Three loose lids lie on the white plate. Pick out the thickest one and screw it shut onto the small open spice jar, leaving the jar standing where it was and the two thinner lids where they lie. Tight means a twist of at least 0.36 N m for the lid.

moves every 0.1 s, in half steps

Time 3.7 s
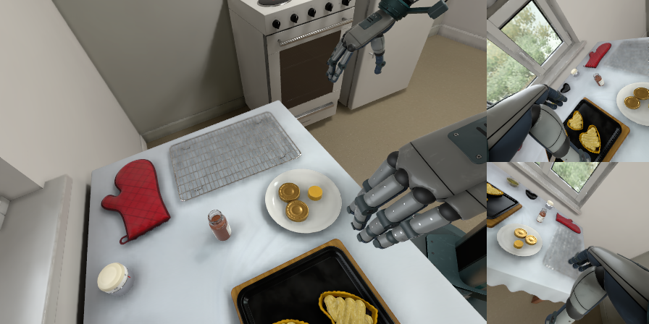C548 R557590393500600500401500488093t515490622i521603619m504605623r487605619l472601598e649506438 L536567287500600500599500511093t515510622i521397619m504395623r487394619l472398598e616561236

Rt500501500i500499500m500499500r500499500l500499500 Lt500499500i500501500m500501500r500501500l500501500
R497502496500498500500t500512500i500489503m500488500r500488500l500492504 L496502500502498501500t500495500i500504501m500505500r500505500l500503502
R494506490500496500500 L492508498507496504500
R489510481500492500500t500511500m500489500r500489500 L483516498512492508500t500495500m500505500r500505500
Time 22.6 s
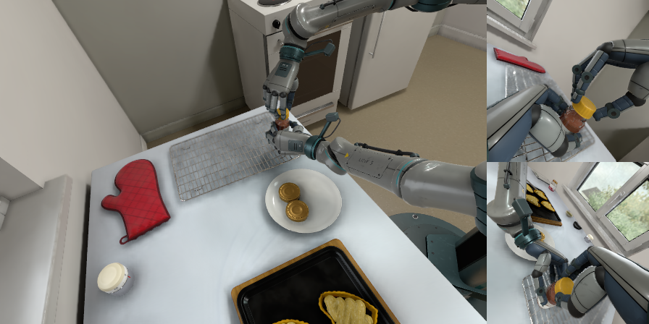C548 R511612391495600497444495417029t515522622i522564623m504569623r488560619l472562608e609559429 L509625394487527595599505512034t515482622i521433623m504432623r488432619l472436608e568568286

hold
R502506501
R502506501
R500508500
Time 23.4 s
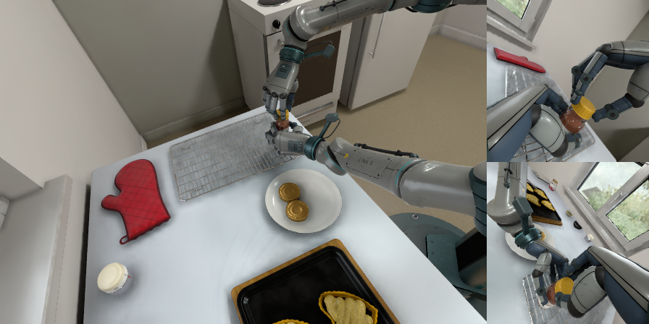C548 R511613391495600497444495417028t516522622i522563623m503568622r488560619l472562608e609560429 L509626394487527595599505512034t514481622i521433623m504432623r488431620l472436608e568568286

hold
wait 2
Rt504536485i498481494m502483493 Lt503469490i500516496m501509497
Rt505543479i498477492m502481492e501510503 Lt505456480i500524492m501514495r500507498
Rt505544478i498476492r500499500e500522504 Lt506454479i499525492
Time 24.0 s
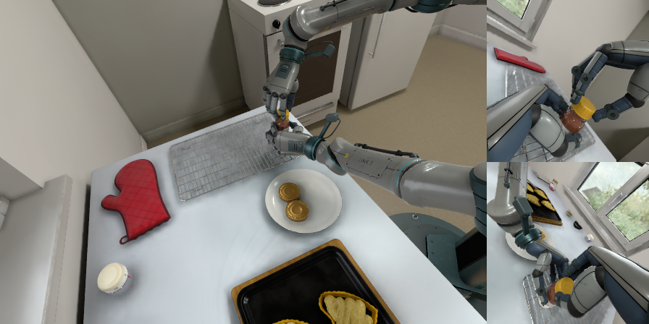C548 R511613391495600497444495417028t517523622i521564623m504568622r488559619l472562608e609560430 L509625393487527595599505512034t515481622i522433623m504432623r488431619l472436608e568568286

Ri499475491 Lt506452477i498527491m500516494l500502500
R500500500t503543478m501480491e501524503 Le501500498
Rt502542479i504473491r500501500e501528503
Re501524503 L499500497
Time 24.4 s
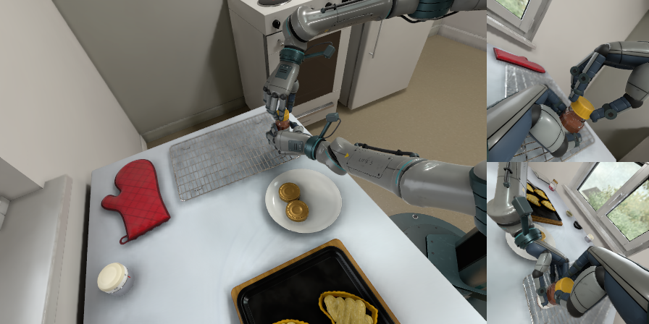C548 R511614391495600497444495417028t519524621i516566623m502568622r487559619l472562608e609565430 L509626394487527595599506512033t515481622i515433622m503433623r487432619l472437608e568568286

R500498500500504500500t500541479i504472490r500502500e502518505 Le503498499
R500500500500508500500r501499500
R500502500500510500500m503479491r501497499
R500502500500516500500t501541480i495477492m503478490r501494498
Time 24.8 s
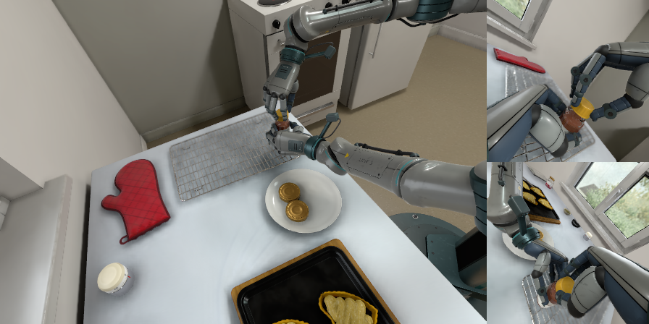C548 R511613391495600498440495420025t516525621i526559622m502569623r487562620l472562608e609567431 L509625394487527595599506512033t515481622i515433622m503433623r487432619l472438608e568568286

R500502500499530502500i494482493 Lt505452477i504528491
R498502499499546502500
R497502501500564500500t503541480i498478492e514462530
R497502501500576500500
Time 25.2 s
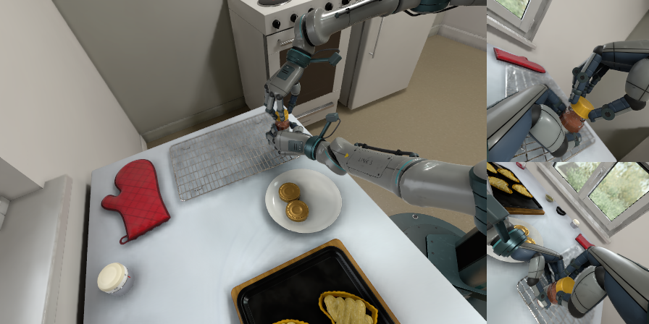C548 R511614391495600499418495443025t515525621i525560622m505570623r487561620l472562608e612562437 L509626394487528595599506512033t515481622i516433623m503433623r486432619l472438608e568568286

R496502498500582500500e504416488
R497502501500582500500
R496502503500584500500
R496504504499590502500
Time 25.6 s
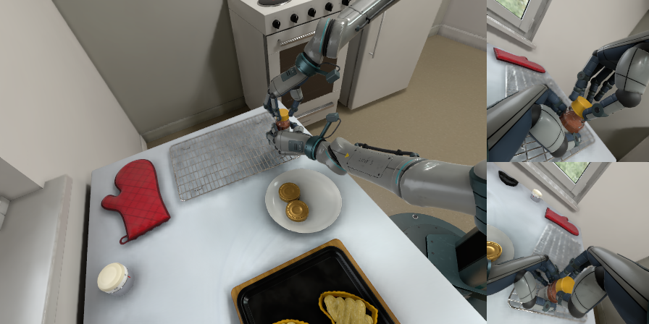C548 R510614391496600503400496500025t515525621i527559622m505570623r487561620l472562608e611546431 L509626394487528595599506512033t514481622i516433623m503433623r486432619l472438608e568568286

R495502506499592502500t505541480r501493498
R497502505500590500500e477500412 Lt505452477
R497502505500590500500i493480492
R498502504500582500500i493479491r501495498
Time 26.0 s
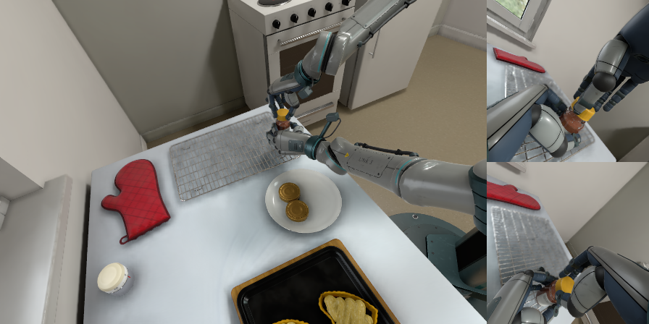C548 R509614392498600504422496562025t517525621i525561622m505570623r487560620l472562608e607545412 L509626394487528595599506512033t513481622i516434623m503433623r487432619l472437608e568568287

R500502504502570501500i495478491r501497499
R501500503502554501500i499477491r501499500
R502500501501532498500
hold
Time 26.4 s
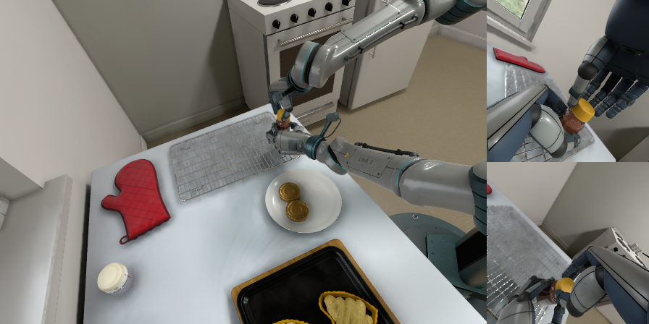C548 R509614393500600505453495588026t519525621i518564622m504568623r487560620l472562608e604555396 L509625394487527595599506512033t512482622i516434623m503433623r487432619l472437608e568568286

Rt499541480i502476492r501499499
Rr501501500
Rt499534486i501481494m501484493r500501500
R498502499t498514496i496493498m500493497r500499500
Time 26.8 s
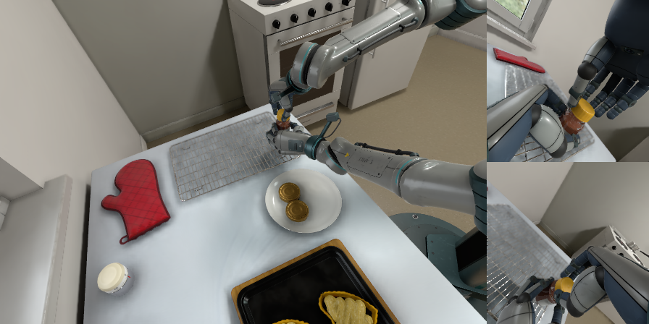C548 R509614393500600506454495589025t519525621i523562622m505568623r488561620l472562608e604556395 L509625394487527595599506512033t512482622i516434623m503433623r487432619l472437608e568568286

R496500498498498499500t501499500i494503500m499500500r500499500l500501500
R499500497496494500500t501497500i497504500m500502500r500502500l500503500
R501500498496490500500t501496500i498505500m500504500r500505500l500506500
R502500501494474499500t497487500i498516500m501514500r500519500l500516499e503462557 Lt508451477m501515495r501505499
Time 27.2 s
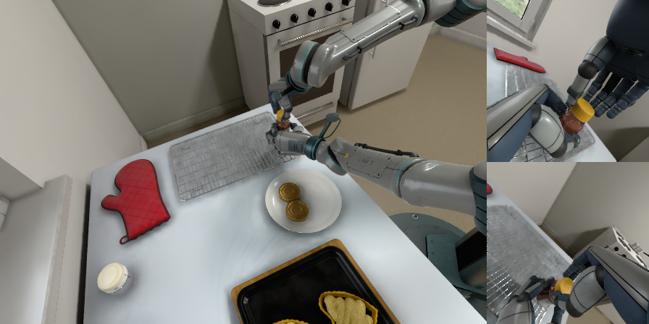C548 R509614392500600504451496587032t521521622i518567623m504570623r487562620l472565608e604554397 L509625394487527595599506512033t512482622i516434623m503433623r487432619l472437608e568568286

R504500500492456498500t495488500i501518500l500516499
R505496498495436497500t494492500i502511500m500508500r500512500l501512499
R505496498496420498500t497500500i503503500m500501500r500507499l500507499e521460596
R504498497498410499500t498503500 Li504528490r500505499
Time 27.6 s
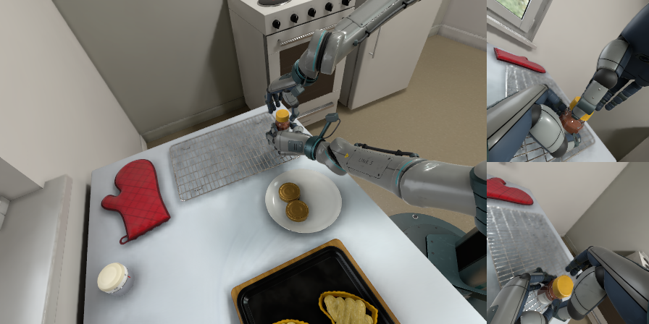C548 R509614392500600501419500558056t516511622i520582623m504582623r487579620l473581607e607544415 L509625393487527595599505512033t513481622i516434623m503433623r487432619l472438608e568568286

R504498497498406499500i501499500
R504498497498406499500r500501500e521528587
R504500497497408501500
R503500499497412501500e510570556
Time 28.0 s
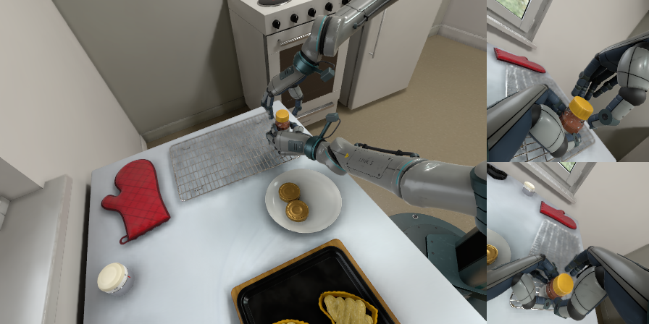C548 R510613392501600501400501494052t515514622i521581623m504581623r487582619l472583606e611548432 L509625393487527595599505512033t514481622i515434622m503433623r486433619l472438608e568568286

R502498501499412502500
R503500504500412500500
R501500503498414499500
R500500500498422499500
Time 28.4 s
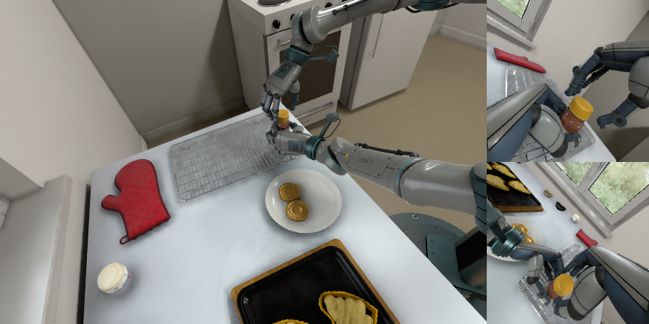C548 R511613392500600500424500435052t515514622i521581623m504581623r487582619l472583606e610562433 L509625394487527595599505512033t514481622i516434622m503433623r486433619l472438608e568568286

R500500500500434500500
R503500499502456501500
R503500499500480500500
R501500503500494500500
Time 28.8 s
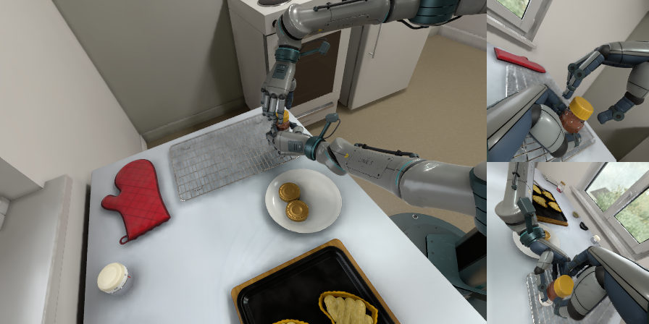C548 R511613392500600500450500413052t515514622i521581623m504581623r487582619l472583606e605565420 L509625393487527595599505512033t514481622i516434622m503433623r486433619l472438608e568568286

R501500503
hold
hold
R501500498502502501500t500504500i500495500m500495500r500495500l500495501 Lt505451477
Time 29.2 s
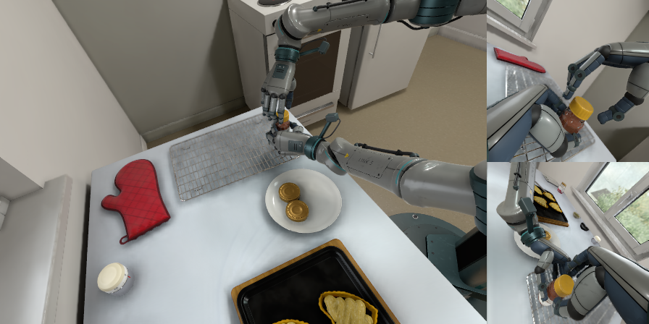C548 R511613392500600500451500413052t515514622i521581623m504581623r487582619l472583606e605565419 L509625393487527595599505512033t514481622i516434622m503433623r486433619l472438608e568568286

R501502498502504501500
R500502500500504500500t500504500i500495500m500495500r500495500
R500500500500506500500i500495500m500495500r500495500l500496501
R500500500500508500500i500495500m500495500r500495500l500494501
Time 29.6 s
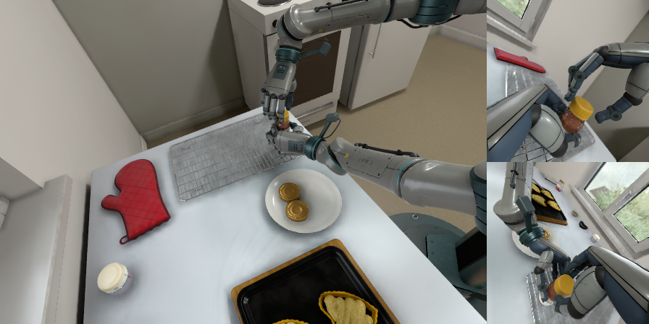C548 R511614392500600500448500415043t515518622i521575623m504575623r487576619l472578607e606565422 L509625393487527595599505512033t514481622i516434622m503433623r486433619l472438608e568568286

R500500500500514500500t500502500i500495500m500495500r500495500e508506524
R498500499500530500500t500504500i500495500m500501500r500495500l500494500
R498500499500548500500t500504500i500495500m500501500r500495500l500497500
R500500500499566502500t500505500i500499500r500495500l500497500
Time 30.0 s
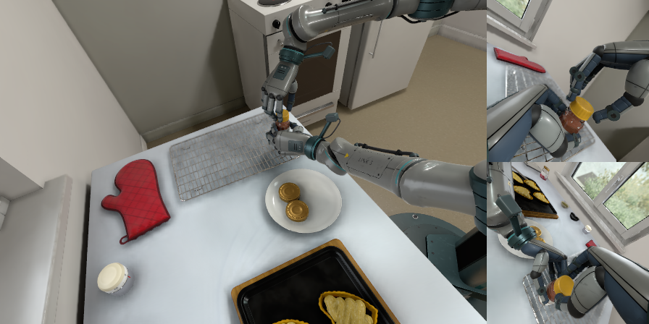C548 R511614392500600501431501428036t515521622i521570623m504574623r487570619l472570608e609564430 L509626394487527595599505512033t513481622i516434622m503433623r486432619l472438608e568568286

R500500500499580502500t500505500r500495500l500495500e520450541
R498502499497586501500t500507498i500494499m500497499r500497500l501497500
R496502498497586501500t502523492i500482496m500492498
R496500500500588500500t504538482i499473492m500487496 Lt504452477
